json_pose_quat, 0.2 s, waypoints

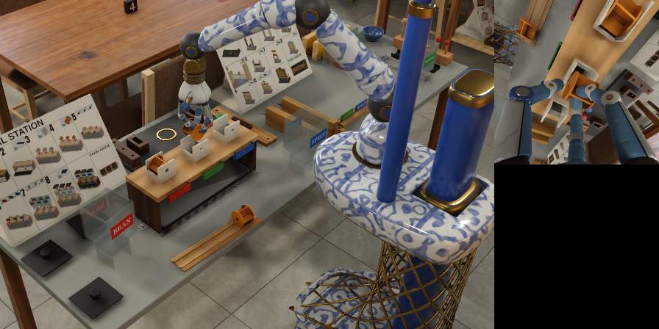R 492 317 264, 0 2 -100, 100 2 0, 15, tips 0 -31 147, 7 4 146, -6 4 145. Base. Camera -670 1358 1342, 53 -58 -62, -73 -68 1
{"arm": {"position": [0.492, 0.317, 0.264], "rotation": [0.008, -0.700, -0.714, -0.007], "gripper": 0.015, "thumb": [0.000, -0.031, 0.147], "index": [0.007, 0.004, 0.146], "middle": [-0.006, 0.004, 0.145]}, "base": [0.000, 0.000, 0.000]}

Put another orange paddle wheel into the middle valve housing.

{"arm": {"position": [0.491, 0.318, 0.260], "gripper": 0.020, "index": [-0.011, 0.003, 0.136], "middle": [0.011, 0.003, 0.136]}}
